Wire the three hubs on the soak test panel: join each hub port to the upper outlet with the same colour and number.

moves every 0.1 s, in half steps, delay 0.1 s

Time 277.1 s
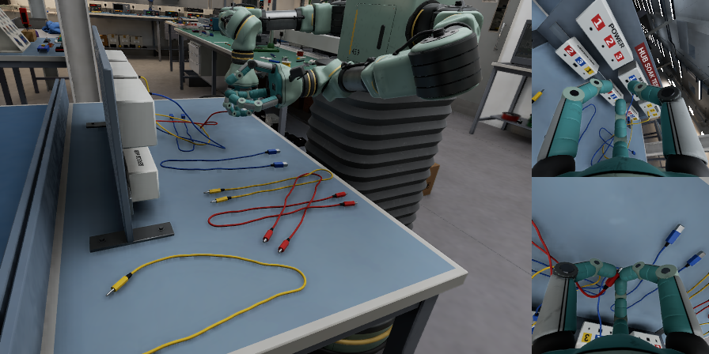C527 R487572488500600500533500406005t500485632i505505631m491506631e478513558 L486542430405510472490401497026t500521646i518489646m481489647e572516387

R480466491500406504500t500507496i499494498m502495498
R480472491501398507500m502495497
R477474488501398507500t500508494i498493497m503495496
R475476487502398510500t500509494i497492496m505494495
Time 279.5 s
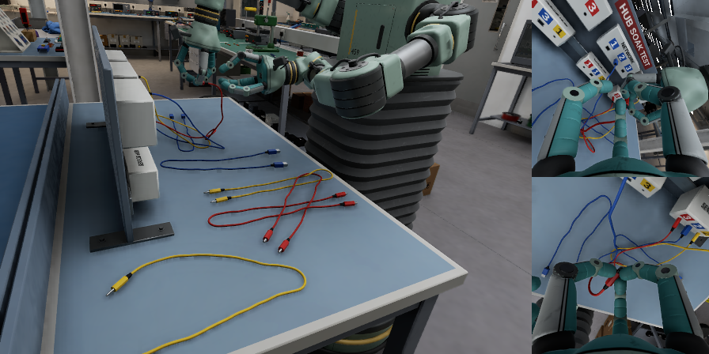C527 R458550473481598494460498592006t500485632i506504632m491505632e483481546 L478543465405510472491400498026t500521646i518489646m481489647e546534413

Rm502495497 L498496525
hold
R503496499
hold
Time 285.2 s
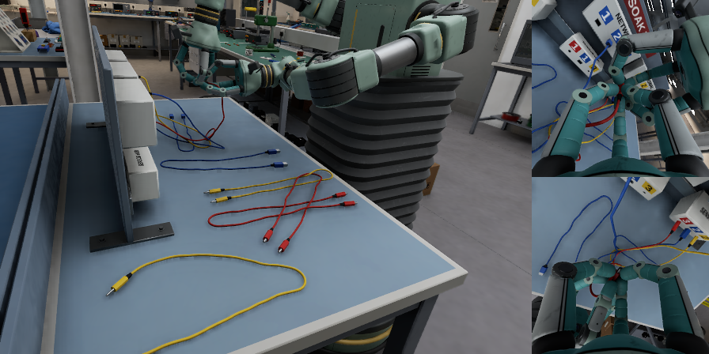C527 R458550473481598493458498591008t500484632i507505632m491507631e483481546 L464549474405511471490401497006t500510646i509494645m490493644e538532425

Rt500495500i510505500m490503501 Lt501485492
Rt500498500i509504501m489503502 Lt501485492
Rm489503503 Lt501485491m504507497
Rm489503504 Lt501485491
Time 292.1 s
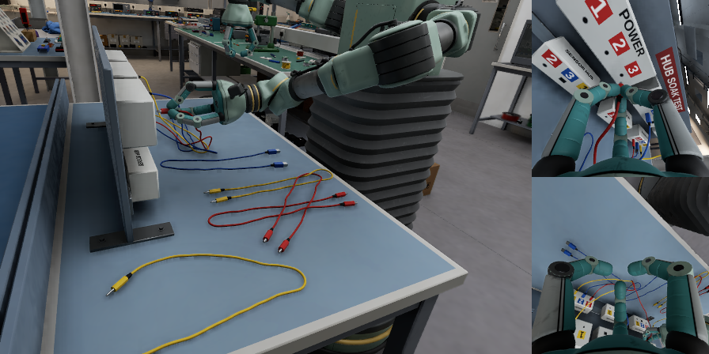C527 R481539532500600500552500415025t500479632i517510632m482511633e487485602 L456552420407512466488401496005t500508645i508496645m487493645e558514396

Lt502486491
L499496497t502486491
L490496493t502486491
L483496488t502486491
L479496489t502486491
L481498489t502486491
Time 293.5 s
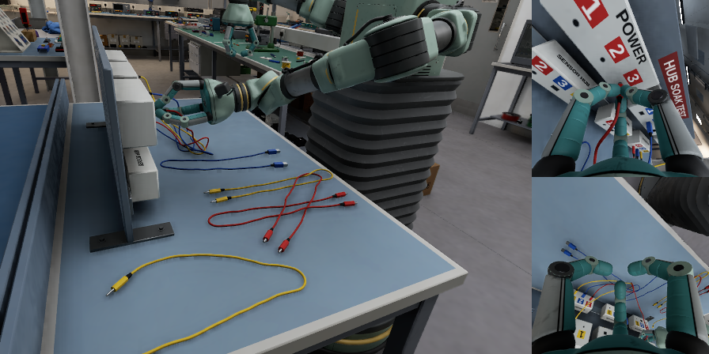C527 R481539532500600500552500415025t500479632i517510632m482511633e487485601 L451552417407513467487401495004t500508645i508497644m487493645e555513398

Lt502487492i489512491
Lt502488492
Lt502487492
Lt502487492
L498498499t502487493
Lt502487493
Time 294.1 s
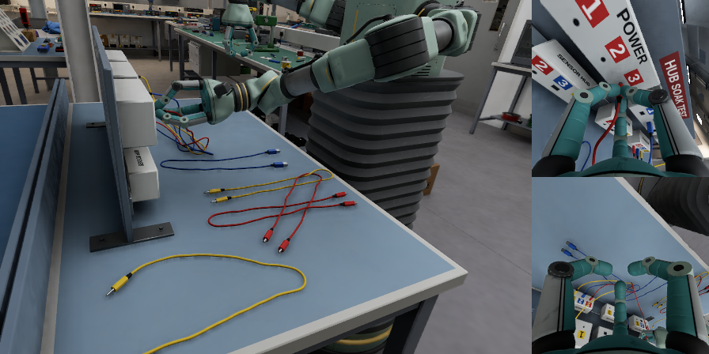C527 R481539532500600500552500415025t500479632i517510632m481511633e487485601 L450552417407514467487401495004t500507644i508497644m487493645e555513398

L499500497t502487492
L500500496t502487492
L501498494t502487492
L501496494t502487493m508506496
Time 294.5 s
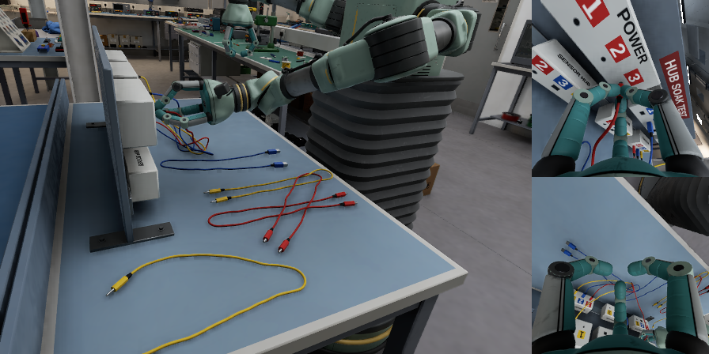C527 R481539532500600500552500415025t500479632i517510632m481511633e487485601 L450552417407514467487401495004t500507644i508497644m487493645e555513398

R503498499 L500494496t502487493
L499494497t502487492
L496494498t502486492
Lt502486492i489511492
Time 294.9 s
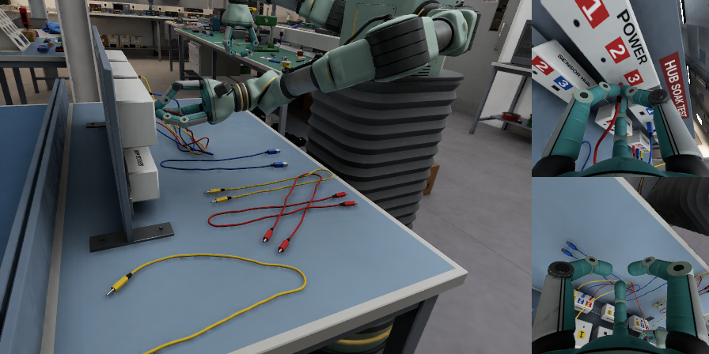C527 R481539532500600500552500415025t500479632i517510632m481511633e487485601 L451552417407514467487401495004t500507645i508497644m487493645e556513398

L497498497t502487492
L495498496t502487492
Lt502487492
Lt502487492
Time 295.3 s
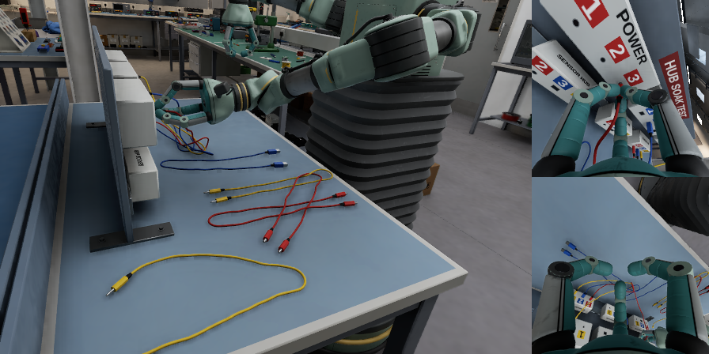C527 R481539532500600500552500415025t500479632i517510632m482511633e487485601 L450552417407514467487401495004t500507644i508496644m487493645e555513398

Lt502487492m508506495
Lt502488492
Lt502488493
L493498495t502488493
L491498492t502487493m508506496
L485496489t502488493
L480496487t502488493i489511492
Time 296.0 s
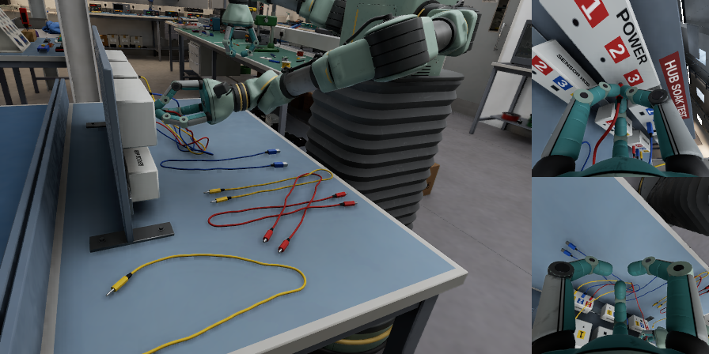C527 R481539532500600500552500415025t500479632i517510632m482511633e487485601 L450552417407514467487401495004t500507644i508496644m487493645e555513398

L478496486t502488493
L479496489t502488493i490510493
Lt502492496i486504492m510508494
Lt500493497m511504495
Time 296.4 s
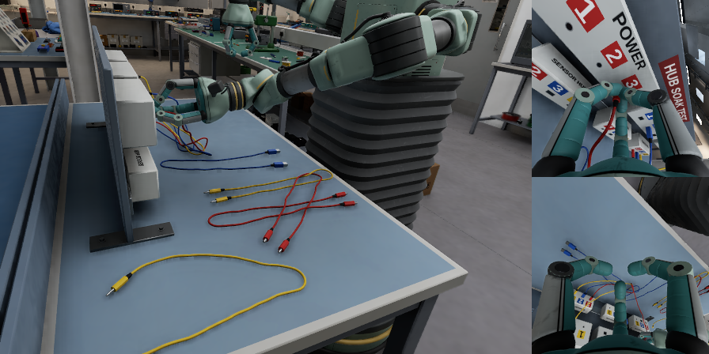C527 R481539532500600500552500415025t500479632i517510632m482511633e487485601 L447551415407513467487401495001t500504642i509500644m488496644e554512399

Li485504492m510502496
L498504495
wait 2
L502506496
L504506500
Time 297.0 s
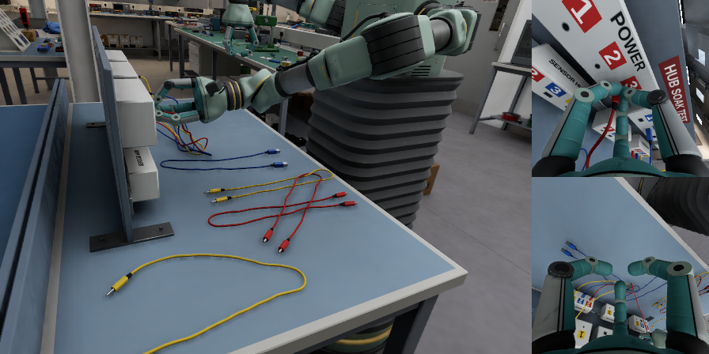C527 R481539532500600500552500415025t500479632i517510632m481511633e487485601 L447551415407513467487401496000t500504643i509499644m489497643e554512399

L506508501
L506508501
L506508501
L506508501
hold
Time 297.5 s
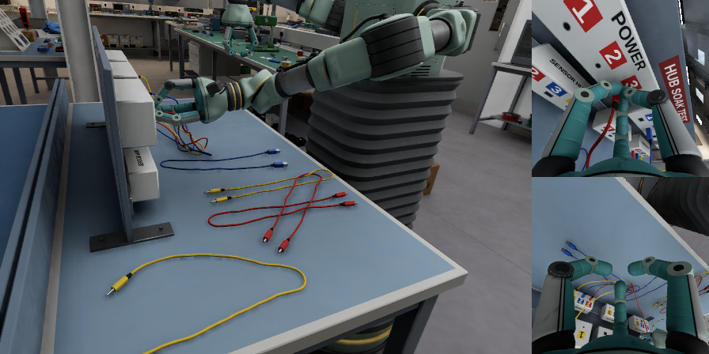C527 R481539532500600500552500415025t500479632i517510632m482511633e487485601 L447551415407513466488401496001t500505643i509499645m489498644e554512399

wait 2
Lt500496498i492502496m505501498
Lt500499500i499500500m501500500
Lt500501500i501499500m499499500
Lt500502500i502498500m498498500
Lt500503499i503498499m497497499
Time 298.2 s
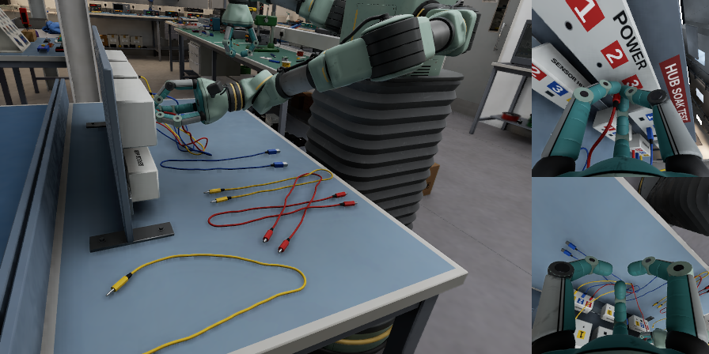C527 R481539532500600500552500415025t500479632i517510632m481511633e487485601 L447551415407513466488401496004t500507644i512499645m488498644e554513399

Lt500508500i504496500m495494501
Lt500510501i504494501m494492502
Lt500511502m496494502
Lt500505502i501496501m500497502
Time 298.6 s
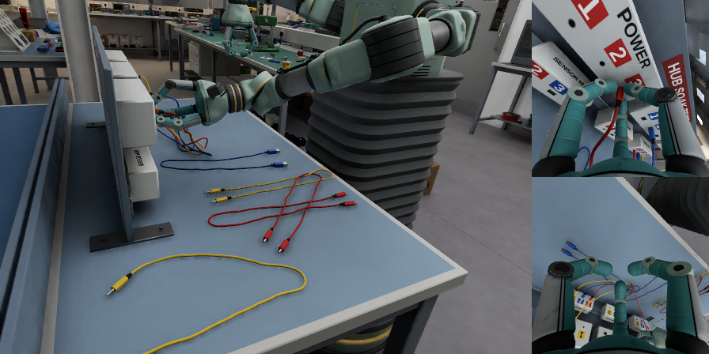C527 R481539532500600500552500415025t500479632i517510632m482511633e487485601 L447552415407514467487401495018t500516645i515494645m482492645e554513399

Lt500503502m502500501
Lt500502502i501498501
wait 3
L502498501499498502500t500503502
L506498502499496502500e492504508
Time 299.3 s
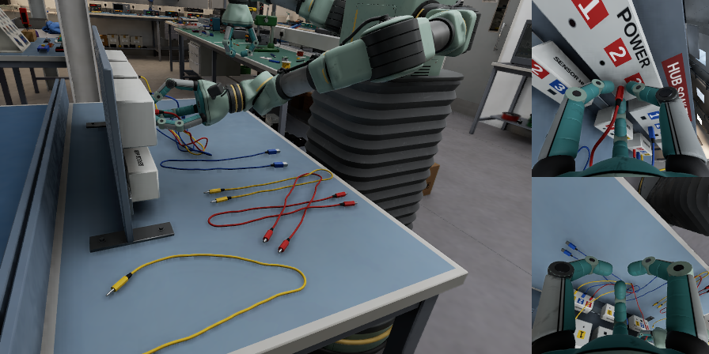C527 R481539532500600500552500415025t500479632i517510632m481511633e487485601 L448552416407514467487401495021t500518646i517491647m484491646e554513399

L508498506498492504500t500504502e486510513
L513498510498488506500t500503501
L515502511498488506500t500501500
L513498510498490506500t500498499
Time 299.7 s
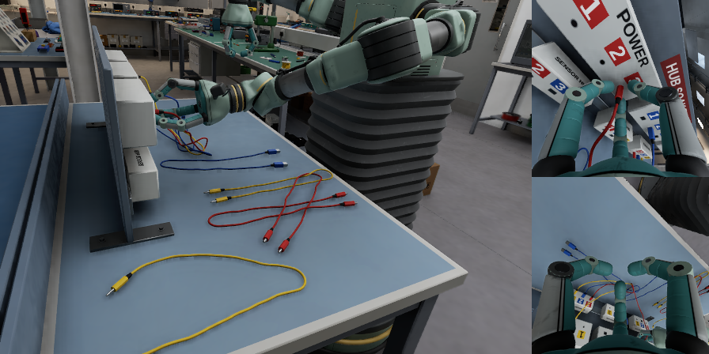C527 R481539532500600500552500415025t500479632i517510632m481511633e487486601 L449552416408512463489401496023t500521648i517491647m484491646e553514400

hold
Lt500498499
hold
hold
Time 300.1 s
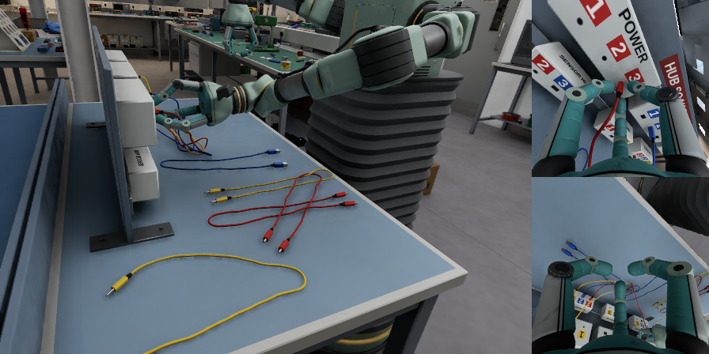C527 R481539532500600500552500415025t500479632i517510632m481511633e487485601 L450552417410509458491400496022t500519647i517491647m484491646e552517401

Lt500494500i496502500m504502500
hold
Lt500495500i495503500m504502500
Lt500494500i495503500m504502500
Lt500494500i495503500m504502500
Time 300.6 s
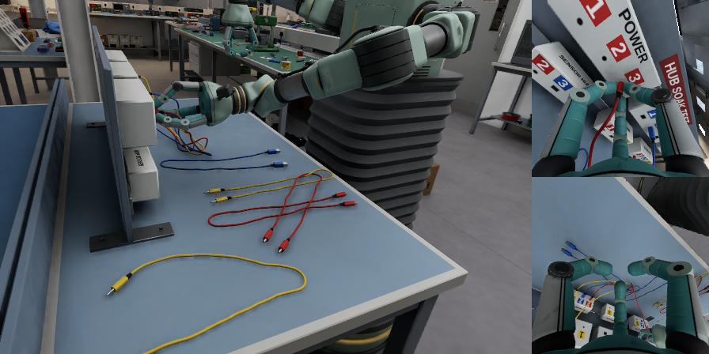C527 R481539532500600500552500415025t500479632i517510632m481511633e487486601 L450553417410509458491400496012t500513647i513493647m488493647e552517401

Lt500496500i500500499m504503500
Lt500500499i500500499m504503500
Lt500495497i494504497m504502498
Lt500490495i487508494m509505494
Lt500487494i484509492m512507492
hold
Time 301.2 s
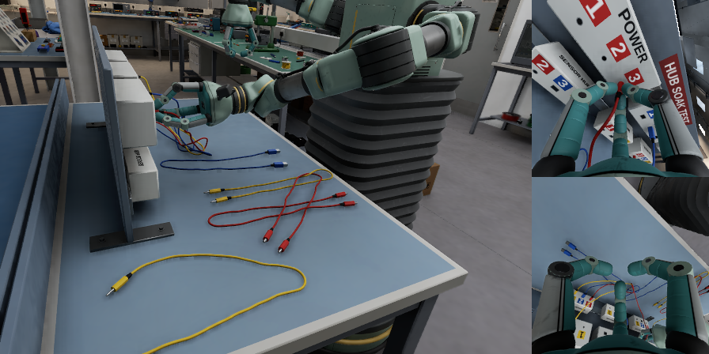C527 R481539532500600500552500415025t500479632i517510632m482511633e487486601 L450552417410509458492400496005t500510647i511494647m491495646e552517401

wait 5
L501498498t500488494i484509491m513507492
L497498497i484510490m513508491
L492496494
L488496493t500486493i482511489m515509490
L486496492t500484491i480512487m517509488
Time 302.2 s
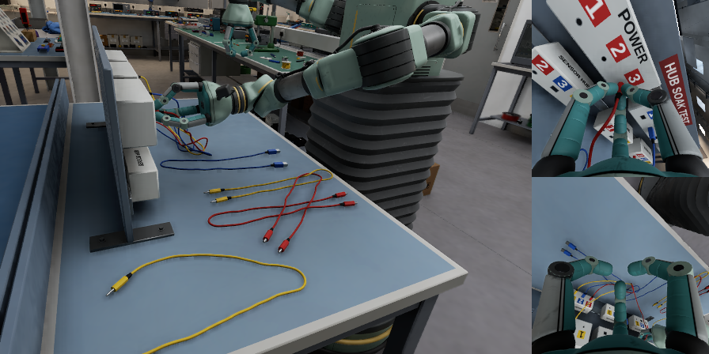C527 R481539532500600500552500415025t500479632i517510632m482511633e487486601 L450552417409509459491400496005t500510647i511494647m491495646e552517401

L487496490t500483490i478513485m519511487
Li479513486
Lt500484491
hold
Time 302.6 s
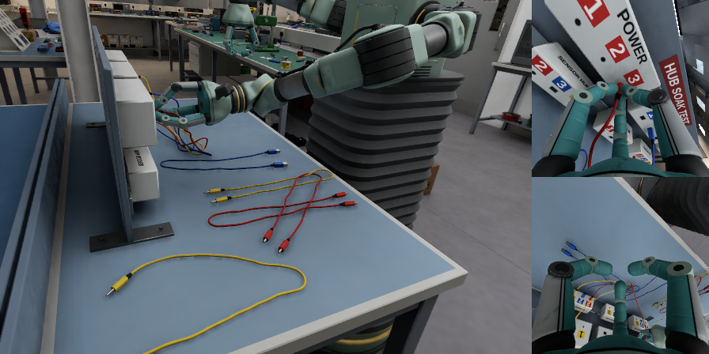C527 R481539532500600500552500415025t500479632i517510632m481511633e487486601 L449552417409509459491400496004t500509646i511494647m492495645e552517402

hold
L495498496
L503498499
L506500501
L508500501
L508498501
